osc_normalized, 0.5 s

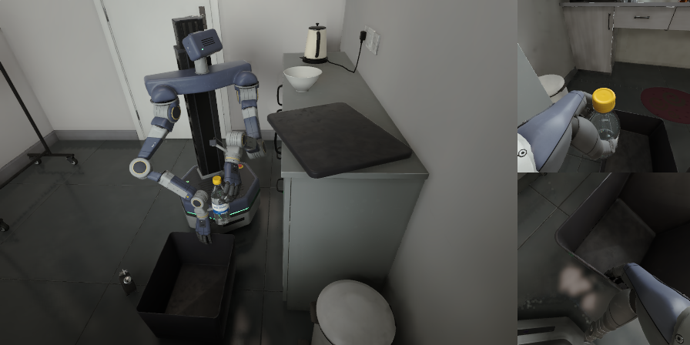R 378 -166 234, -46 28 -84, 72 -42 -54, 96, tips 15 -12 123, 21 106 124, 4 107 125, -13 107 122, -28 104 102. L 578 -138 625, 0 -59 -81, -100 0 0, 55, tips 15 -15 124, 20 -84 126, 4 -85 125, -12 -80 121, -28 -83 109. Camera 1431 -327 1353, -74 32 -59, 42 91 -4

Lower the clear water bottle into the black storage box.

[-0.230, 0.140, 0.007, 0.000, 0.000, 0.000, -1.00, 0.000, 0.000, 0.000, 0.000, 0.000, 0.000, 0.000, -0.007, 0.001, 0.000, 0.000, 0.000, 0.000, 0.000, 0.000, 0.000, 0.000, 0.000, 0.000, 0.000, 0.000, 0.18, 0.000, 0.000, 0.000, 0.000, 0.000, 0.000, 0.000, 0.000, 0.000, 0.000, 0.000, 0.000, 0.000, 0.000, 0.000]
